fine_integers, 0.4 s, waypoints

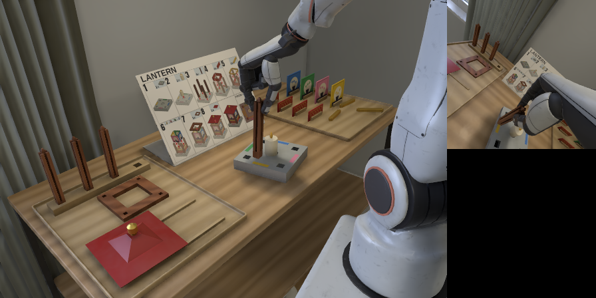R 465 -249 221, 3 0 -100, 100 -7 3, 4, tips 21 47 176, 23 81 178, 9 64 89, -14 60 80, -31 59 72. Base. Camera 38 517 585, 51 -71 -49, -83 -56 -6
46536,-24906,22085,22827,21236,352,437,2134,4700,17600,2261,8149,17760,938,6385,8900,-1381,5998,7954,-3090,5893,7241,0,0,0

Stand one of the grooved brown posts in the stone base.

41475,-35428,21526,22141,22166,237,0,2432,7094,16797,2656,5895,16877,930,6380,8878,-1398,6031,7913,-3036,5890,7243,21,3,0
